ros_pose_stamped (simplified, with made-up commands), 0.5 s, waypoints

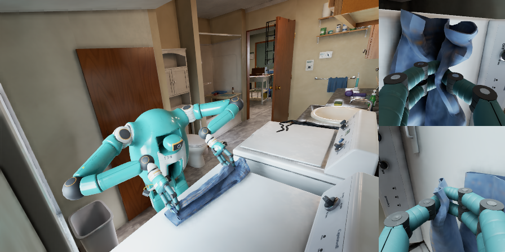R 484 -216 72, 83 6 -56, -56 -3 -83, 0, tips 0 -5 145, 12 9 145, -12 10 146. L 444 176 60, 77 8 -63, 63 4 78, 0, tips 0 4 146, 12 -8 147, -12 -8 146. Base. Camera 972 -467 598, -76 56 -34, 62 78 -11
right_pose: {position: {x: 0.4835, y: -0.2164, z: 0.0716}, orientation: {x: -0.644, y: 0.605, z: -0.318, w: 0.343}}
right_gripper: {position: 0.0000}
right_thumb: {thumb_x: 0.0000, thumb_y: -0.0052, thumb_z: 0.1451}
right_index: {index_x: 0.0115, index_y: 0.0094, index_z: 0.1455}
right_middle: {middle_x: -0.0115, middle_y: 0.0100, middle_z: 0.1459}
left_pose: {position: {x: 0.4444, y: 0.1760, z: 0.0600}, orientation: {x: 0.613, y: 0.662, z: 0.323, w: 0.286}}
left_gripper: {position: 0.0000}
left_thumb: {thumb_x: 0.0000, thumb_y: 0.0038, thumb_z: 0.1456}
left_index: {index_x: 0.0115, index_y: -0.0076, index_z: 0.1468}
left_middle: {middle_x: -0.0115, middle_y: -0.0083, middle_z: 0.1461}
base: {forward: 0.0000, left: 0.0000, turn_left: 0.000}

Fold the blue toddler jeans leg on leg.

right_pose: {position: {x: 0.4720, y: -0.2168, z: 0.0572}, orientation: {x: -0.659, y: 0.613, z: -0.296, w: 0.320}}
right_thumb: {thumb_x: 0.0000, thumb_y: 0.0193, thumb_z: 0.1299}
right_index: {index_x: 0.0115, index_y: -0.0081, index_z: 0.1372}
right_middle: {middle_x: -0.0115, middle_y: -0.0091, middle_z: 0.1372}
left_pose: {position: {x: 0.4372, y: 0.1763, z: 0.0534}, orientation: {x: 0.618, y: 0.667, z: 0.313, w: 0.275}}
left_thumb: {thumb_x: 0.0000, thumb_y: -0.0225, thumb_z: 0.1284}
left_index: {index_x: 0.0115, index_y: 0.0140, index_z: 0.1361}
left_middle: {middle_x: -0.0115, middle_y: 0.0113, middle_z: 0.1367}
base: {forward: -0.0002, left: -0.0005, turn_left: 0.000}
